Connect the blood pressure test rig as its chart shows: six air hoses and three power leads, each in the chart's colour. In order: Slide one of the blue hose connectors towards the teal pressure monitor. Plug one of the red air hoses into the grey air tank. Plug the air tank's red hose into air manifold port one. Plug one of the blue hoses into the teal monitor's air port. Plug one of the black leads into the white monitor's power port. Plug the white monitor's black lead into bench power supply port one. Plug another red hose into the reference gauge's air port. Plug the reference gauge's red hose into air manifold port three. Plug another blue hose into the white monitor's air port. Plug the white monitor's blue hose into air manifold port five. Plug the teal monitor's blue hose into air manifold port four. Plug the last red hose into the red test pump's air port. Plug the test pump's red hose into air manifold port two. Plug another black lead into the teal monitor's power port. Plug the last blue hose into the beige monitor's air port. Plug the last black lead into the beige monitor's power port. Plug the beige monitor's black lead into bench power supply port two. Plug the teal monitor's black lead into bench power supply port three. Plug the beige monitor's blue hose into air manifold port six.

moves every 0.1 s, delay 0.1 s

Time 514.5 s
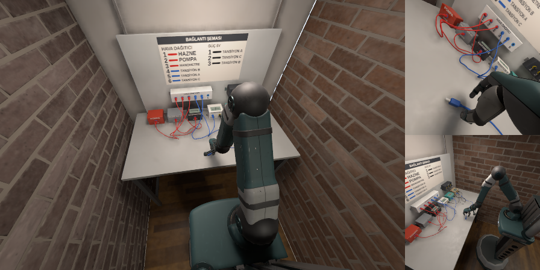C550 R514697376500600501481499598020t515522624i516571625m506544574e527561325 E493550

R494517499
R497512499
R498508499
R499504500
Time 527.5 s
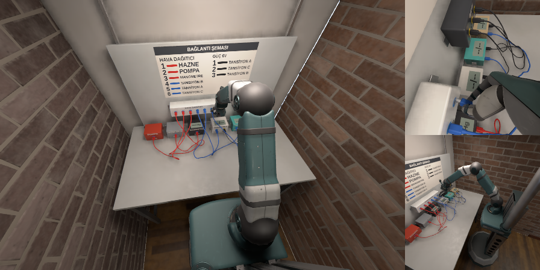C550 R518659429442562553571570495002t517533624i516556626m507545563e533560325 E493550

R499500503498499500500
R500499504495499499500
R500496505492500499500
R499495506493503500500
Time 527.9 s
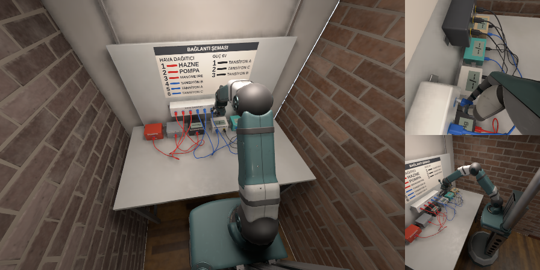C550 R518658430442567547572569490002t516533624i516556626m507545563e533562328 E493550

R498496507497505502500
R498497506499504501500
R498499504500502501500
Rt506520493i504477490
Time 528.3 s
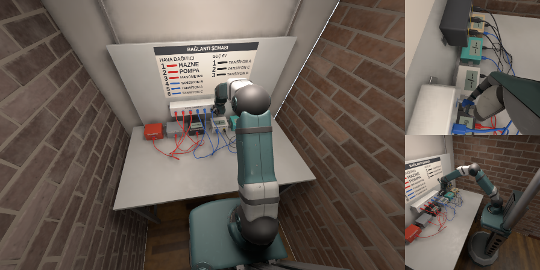C550 R517657431444568548570570484002t513534624i516557626m507545563e532563329 E493550

R499500504
hold
hold
hold
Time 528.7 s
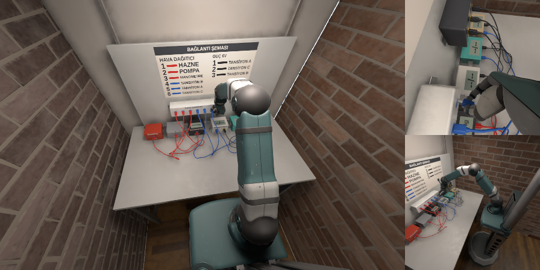C550 R517657431444568548570570483001t513535624i519557627m507545563e532563329 E493550

Rt508519493i502476489
hold
hold
hold
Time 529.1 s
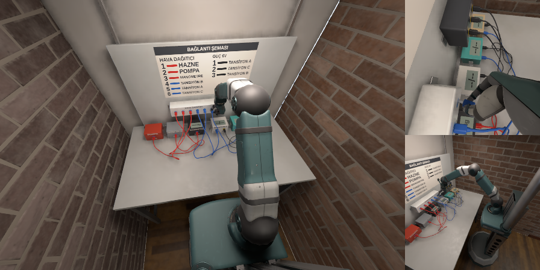C550 R517657431444567548570570484002t516534624i516556626m507545563e532563329 E493550

R500500500
R501500498
R501500496
R501500495
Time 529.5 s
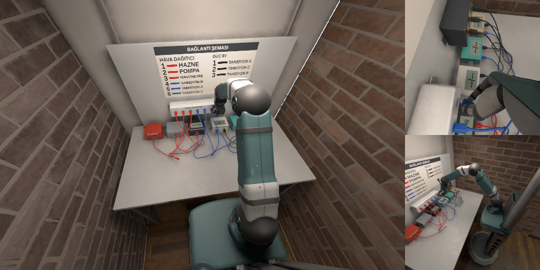C550 R517657430444567548570570484002t519533624i516556626m507545563e533562327 E493550

Rt500521492
hold
hold
hold
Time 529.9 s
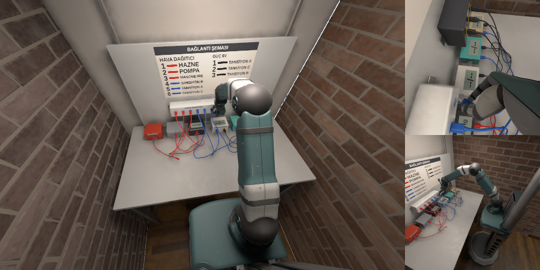C550 R518657429444567548570570484002t519533624i516556626m507545563e533562327 E493550

hold
hold
Rt499521492
hold
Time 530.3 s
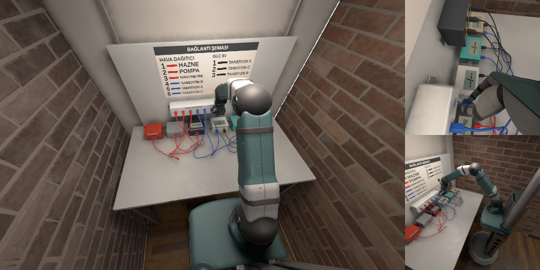C550 R518657429444567548570570484002t519533624i516556626m507545563e533562327 E493550

hold
R499499500
R498498500
R497498501500499500500
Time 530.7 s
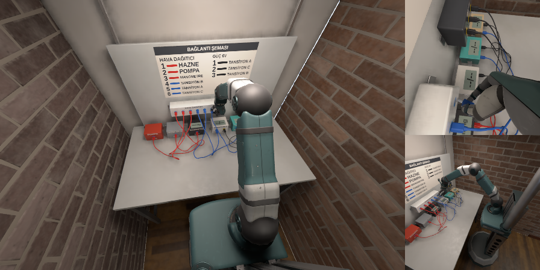C550 R517657429444567548570570484002t518533624i516556626m507545563e532562327 E493550

R497498501
R497499501t500520493
R498498501
hold
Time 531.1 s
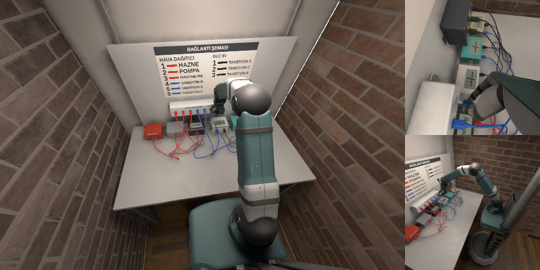C550 R516656430443567548570570485001t516534624i516554625m507545563e532562327 E493550

R500499501
R500499502
R500500503
R500501502501498499500
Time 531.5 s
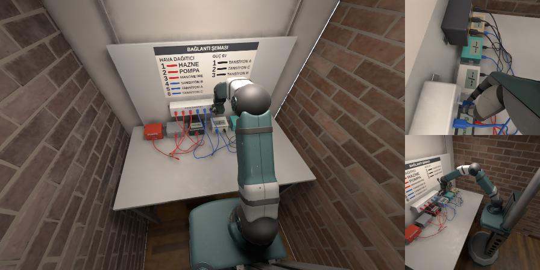C550 R516656430443567548570570485002t514533624i516555625m507545563e532562327 E493550

R500502502502495499500
R502502503505490497500t505521492i504481491
R504502504509486495500
R504502505515485495500
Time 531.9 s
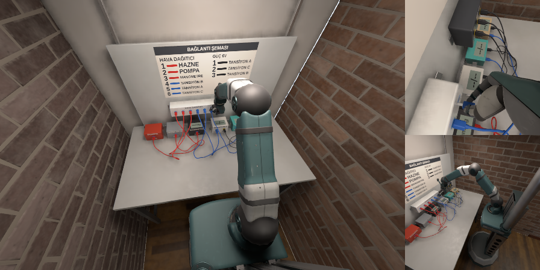C550 R517657431440566545574567500000t513534624i516554625m507545563e533562327 E493550

R504502505518487495500
R502501504512492497500
R501500503505498499500
R500500502501500500500t510520493
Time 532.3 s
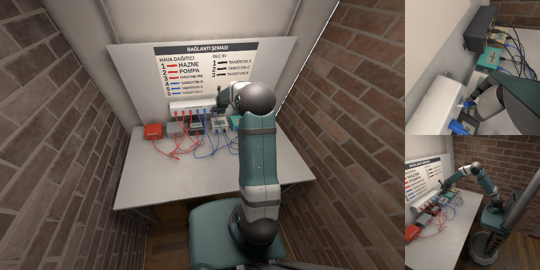C550 R517657432437561548576562520000t510535623i516554625m507545563e534560325 E493550

hold
hold
hold
hold
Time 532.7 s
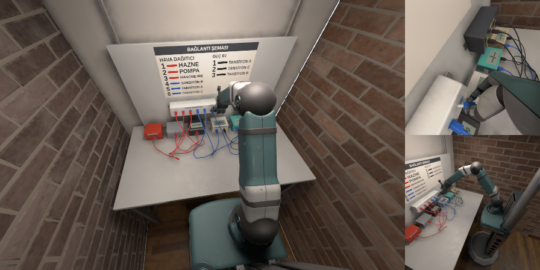C550 R517657432437561548576562521000t511534624i516553625m507545563e534560325 E493550

Rt511521492i503482492
hold
hold
Rt511520492i499479490
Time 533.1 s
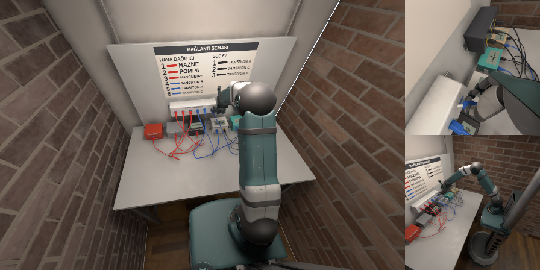C550 R517657433437561548576562521000t512535623i523554625m507545563e534560325 E493550

R501500498
R501500495t513519493i499478490
R501501494i501479491
R501501494i502480491
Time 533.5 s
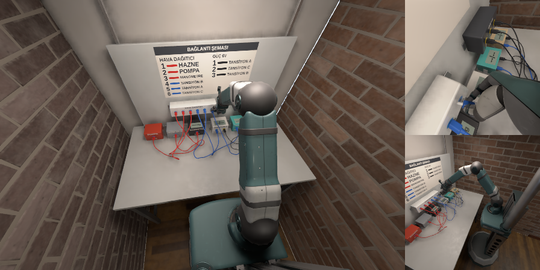C550 R518657431437561548576562520000t519534624i516554625m507545563e534559324 E493550

Rt504520493i504481492
Rt498520493
hold
Rt496519493
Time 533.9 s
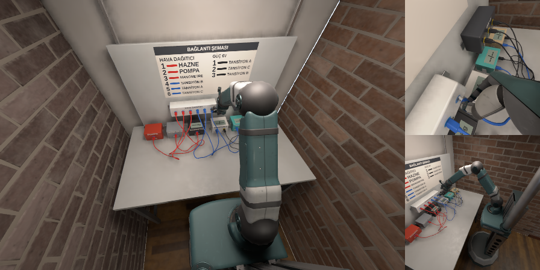C550 R518657430438561548576562520000t524535624i516554626m507545563e534558323 E493550

hold
Rt495519493i504479491
hold
hold
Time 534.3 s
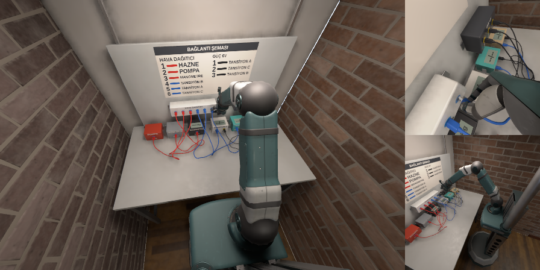C550 R518657430438561548576562520001t523534624i516555626m507545563e534558323 E493550

hold
Rt495520493i504478490
hold
hold
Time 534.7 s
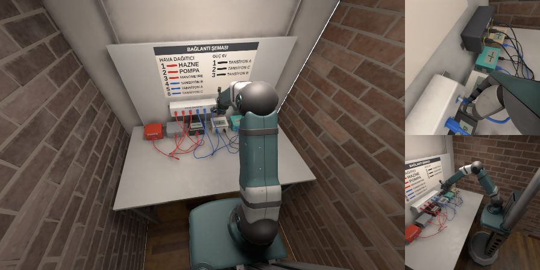C550 R518657430438561548576562520002t520533625i516556626m507545563e534558323 E493550

hold
hold
hold
hold
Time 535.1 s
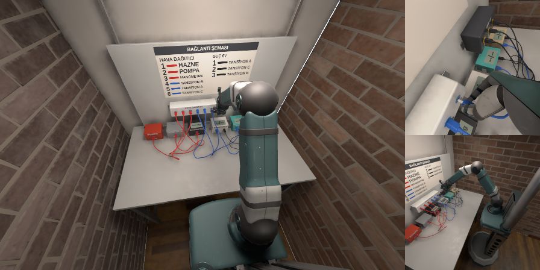C550 R518657430438561548576562520002t518533625i516555626m507545563e534558323 E493550

hold
hold
Rt498521492i504478490
hold
hold
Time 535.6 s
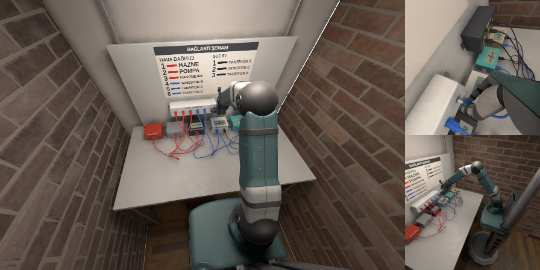C550 R518657430438561548576562520003t517533625i516555626m507545563e534558323 E493550

hold
hold
hold
hold
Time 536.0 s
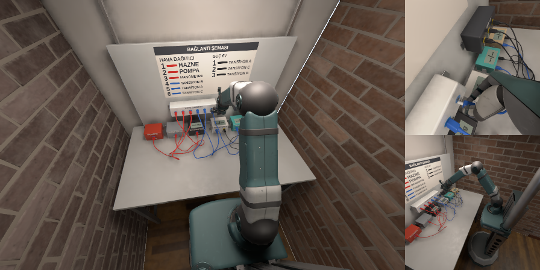C550 R518657430438561548576562520003t515532625i516555626m507545563e534558323 E493550

Rt503522492
hold
hold
hold
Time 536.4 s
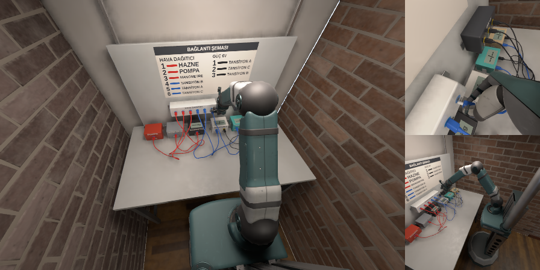C550 R518657430438561548576562520003t515532625i516555626m507545563e534558323 E493550

hold
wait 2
R500500500497501500500t503521492i504480491
R501500499494503501500t502519494i503482493
R501500499490504501500t502517494i503484493
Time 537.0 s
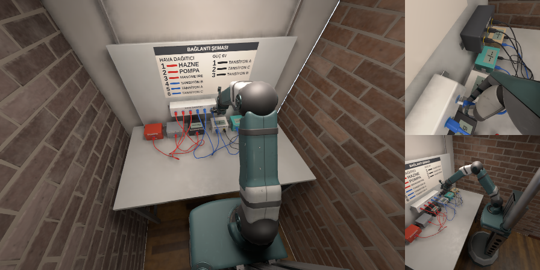C550 R518657430438563547576563516003t515532625i516555626m507545563e534559324 E493550

R501500499487505501500t502516495i503485494
R500501499487506501500t502515495i503485494
R500501499488506501500i502486495
R500500499491504501500t501514496
